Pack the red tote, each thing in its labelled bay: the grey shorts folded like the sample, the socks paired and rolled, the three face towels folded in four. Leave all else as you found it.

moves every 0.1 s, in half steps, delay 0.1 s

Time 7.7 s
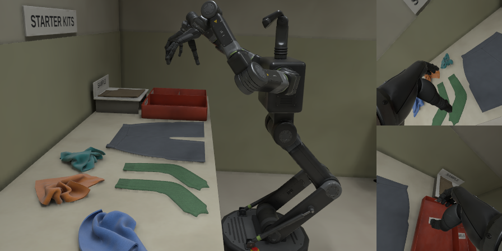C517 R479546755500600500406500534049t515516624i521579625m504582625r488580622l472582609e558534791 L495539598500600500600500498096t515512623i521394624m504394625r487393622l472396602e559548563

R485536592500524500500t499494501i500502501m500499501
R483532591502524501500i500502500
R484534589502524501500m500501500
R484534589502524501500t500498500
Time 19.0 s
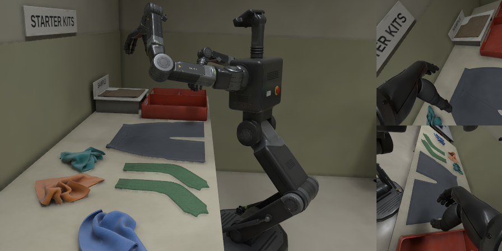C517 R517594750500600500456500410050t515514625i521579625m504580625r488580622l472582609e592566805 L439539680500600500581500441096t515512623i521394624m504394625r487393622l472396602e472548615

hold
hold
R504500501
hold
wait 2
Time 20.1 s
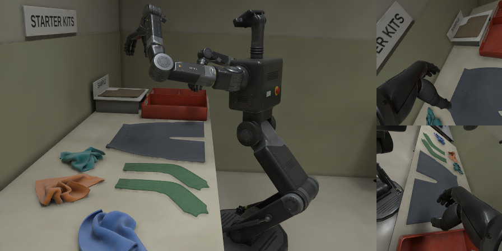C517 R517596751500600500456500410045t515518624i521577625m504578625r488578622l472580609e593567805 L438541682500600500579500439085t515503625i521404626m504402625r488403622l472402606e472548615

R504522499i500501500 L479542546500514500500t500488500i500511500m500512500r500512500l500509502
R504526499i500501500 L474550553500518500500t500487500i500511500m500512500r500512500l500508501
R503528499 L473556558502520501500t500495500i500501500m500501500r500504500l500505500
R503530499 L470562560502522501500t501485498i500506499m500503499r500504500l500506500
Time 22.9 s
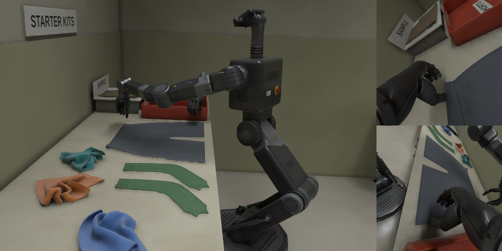C517 R518632749500600500456500410046t515517624i521577625m504577625r488578622l472580609e596584803 L413632726500600500529500404046t515483624i521423625m504423625r488422622l472420609e473585648

hold
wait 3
L503494499
hold
hold
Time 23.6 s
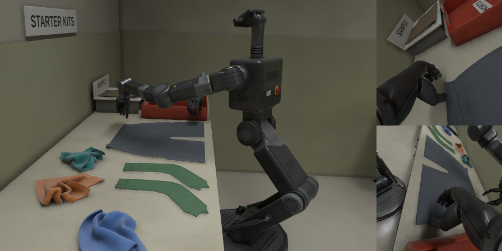C517 R518632749500600500456500410046t515517624i521577625m504577625r488578622l472580609e596584803 L413632726500600500529500404046t515483624i521423625m504423625r488422622l472420609e473585648

hold
R504506506 L501506503500502500500
R511514512 L498516506500504500500
R517526518 L497528510500506500500
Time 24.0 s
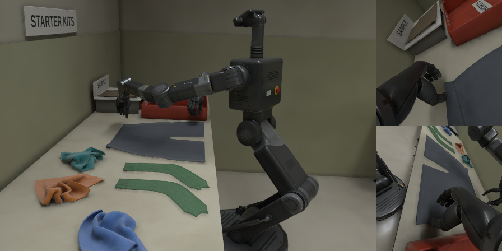C517 R518633750500600500456500410046t515517624i521577625m504577625r488578622l472580609e597584803 L413633727500600500528500404046t515483624i521423625m504423625r488422622l472420609e473585648

R519534519 L495536509500508500500
R515542513 L498540508
R507544504 L499540502502504501500
R502540501 L502536501
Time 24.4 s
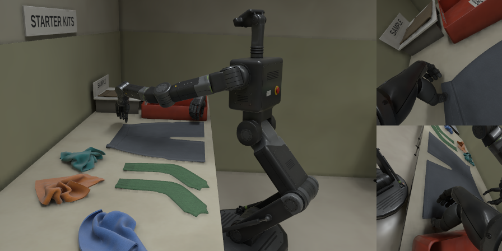C517 R521640753500600500456500410046t515517624i521577625m504577625r488578622l472580609e600586803 L412640728501600500524500403046t515483624i521423625m504423625r488422622l472420609e474586655

R501530498e497508497 L503528499
R503516499 L501516498
L501504498499500502500
hold
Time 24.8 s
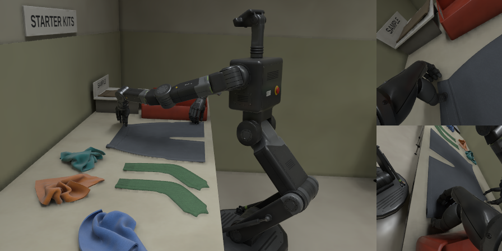C517 R521645753500600500456500410046t515517624i521577625m504577625r488578622l472580609e600588802 L412645728500600500524500403046t515483624i521423625m504423625r488422622l473420609e475588657

R501498498
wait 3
R501498498
Ll499500500
hold
R501498498
hold
hold
R500500500 L503498499l499499500
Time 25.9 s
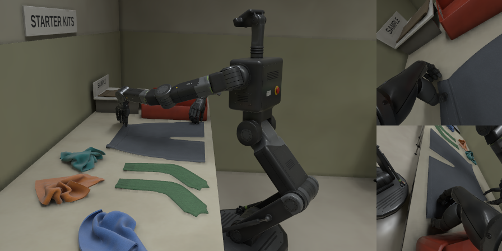C517 R521645753500600500456500410046t515517624i521577625m504577625r488578622l472580609e600588802 L412645728500600500524500403046t515483624i521423625m504423625r488422622l473420609e475588657

R500502500 L503500499
L503502499
R503500499
hold
hold
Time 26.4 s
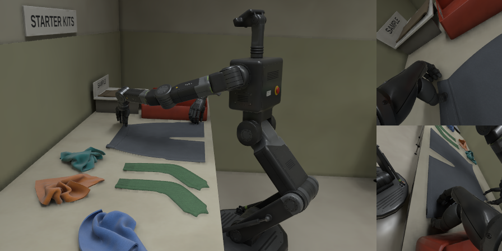C517 R520646753500600500456500410046t515517624i521577625m504577625r488578622l472580609e600589802 L412646728499600500524500403046t515483624i521423625m504423625r488422622l472420609e476588657

hold
R501502498 L501500498
L501502498
R501502498
Ll500501500
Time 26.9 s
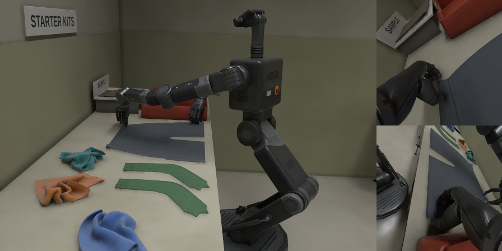C517 R520646753500600500456500410045t515517624i521577625m504577625r488578622l472580609e600589802 L412646728499600500524500403046t515483624i521423625m504423625r488422622l472420609e476588657

hold
Lt499501500
Rm500501500
R503502499496500501500t500505500i500494500m500495500r500494500l500494500 L503500499497500497500t500495500i500505500m500505500r500506500l499506500
R503502499490500505500t500511500i500489500m500490500r500489500l500489500 L503502499490500497500t500489500i500511500m500511500r500511500l500511500
R501502498487500506500t500508499i500496499m500498500r500494500l500494500 L503502497490500497500t500492500i500503500m500502500r500505500l500505500
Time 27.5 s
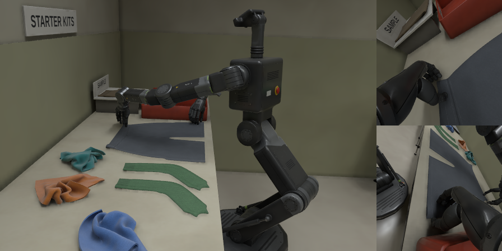C517 R520646753499600498456498410040t515519624i521574626m504575625r488575622l472576609e600589802 L412646728500600499524499403041t515482624i521426625m504426625r488425622l473424609e476588658

R499502497t501520495i500489497m500495498r500495500l500495500 L502500492t501480496i500509498m500504499r500504500l500503500
R498502493t503531489i500484495m500492497r500496500l500496500 L503500490498500499500t502468489i499515495m500508497r500504500l499503500
R497500489t503528490m500491498 L504500489t503469488i499516495m500510497
R497498489i499490498m500492499r500496500l500496500 L504498489t502481492i500512497m500508498r500505500l500505500
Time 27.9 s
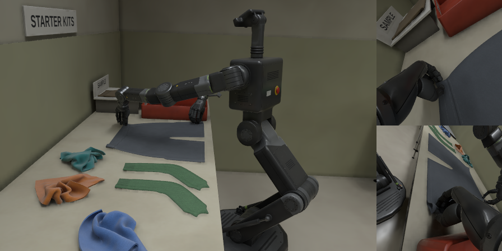C517 R520647752497600493456493411004t517544618i521560622m504566623r488567622l472569609e602591801 L412647727501600495524495403004t516456618i520440622m504434623r488433622l473431609e476586660

R497498491t501509497r500496500l500496500 L504496489t501493498i500508499m500504500r500505500l500505500
R498498493t500504500i500493499r500495500l500495500 Lt501498500i500506499m500502501r500505500l500505500
Rt500500501i500495499m500498500r500495500l501496500 L503498497t500502502i500505499r500505500l500505500
Rt500497502i500497500m500499501l501496500 Lt500505503i500503500m500500501
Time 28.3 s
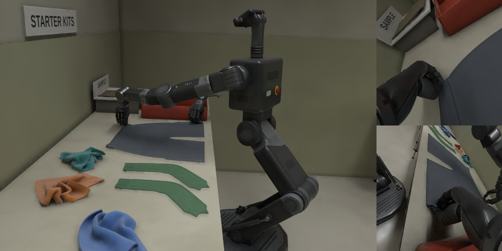C517 R519647751497600494456493411001t516545619i520560624m504562623r488563622l472564609e601591801 L412646726501600495524495403000t516453618i521440624m504439623r488438622l472436609e475587657

Rt500495502i500498500r500496500 Lt499507503i500502500m500499501
Rt500494503i500500501l500498500 Lt499507503i500500501r500502500l500502500
Rt500494502 Lt499506502m500500501l500502500
Rm500500501r500499499l500499500 Lt500505502
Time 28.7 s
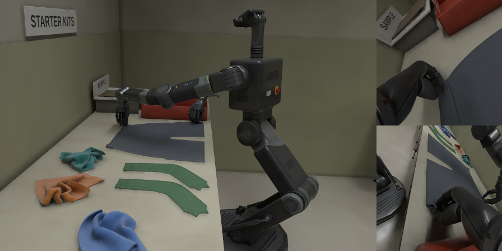C517 R519647750497600494456493410007t516539622i521559625m504561624r488558622l473560609e601591801 L413647726501600495524495403006t515460622i521441624m504439624r488442622l473440609e475588657

Rt500498501r500498499l500498500 Lr500501500l500501500
Rt500498501r500499500 Lt500503501r500501500l500501500
Ri500501500 Lr500502500
Rr500499500 Lt500503501i500499500r500501500l500501500
hold
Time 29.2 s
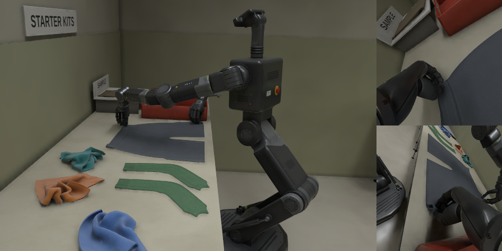C517 R519646750497600494456493411009t515536623i521559625m504561625r488556622l473558609e601591801 L413646726501600495524495403008t515463623i521440625m504439625r488444622l473442609e475588657

Rt500499500
Rt501508498i500495499m500497499 L503492497504504501500t500505501i500497501m500498501r500497500l499497500
Rt502519493i500489497m500494498 L502484492510508501500t500511501i500492501m500492501r500491500l499491501
Rt503528487i499484494m500492497 L502480488514510502500t500515501i500488500m500488500r500487500l500486501
Rt503526487i499485494m501492497r500499500l500499500 L501480485514510502500t500513501i500489500m500489500l500489500
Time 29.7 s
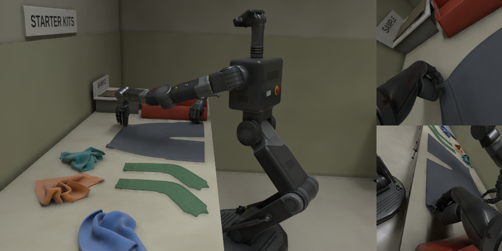C517 R519647750497600494456493411002t516541622i521558625m504558624r488556622l473558609e601591801 L413645725501600499521498402022t515471624i521434626m504434626r488438622l472436610e475588655

Ri499484493r500498500l500498500 L503486484508508502500t500507500r500490500l501491499e495502471
L505490478504506501500m500498500r500493500l500494499
Rt504525487i500483493m500493497r500497500l500498500 L507496479500504500500
L504498482
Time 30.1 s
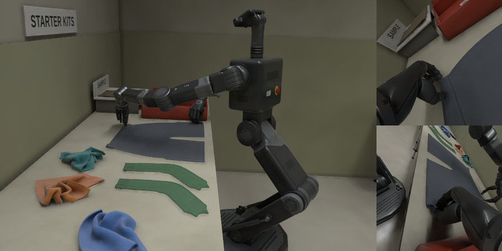C517 R519647750497600494456493411000t515542622i520558625m505557624r487555622l472556609e601591801 L413643722499600503516503401040t515480624i521426626m504426626r488426622l473424609e474589649

Rt504526487 L502500488
Rm500492497 L502502492
Ri499482493 L504502495
Rr500498499l500499500
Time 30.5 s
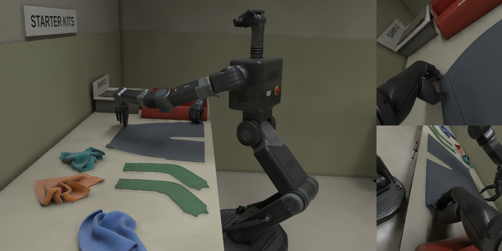C517 R519646750497600494456493411000t516542622i521558625m504557624r487555622l472555609e601591801 L413644720500600503515503401040t515480624i521425626m504426626r488425622l472423609e474590646

Rt503526487
Rr500497499
Rt503527486i499482492
Ri499481492m501492496
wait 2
Rt503527486 L509500499
Rl500499500 L515504499
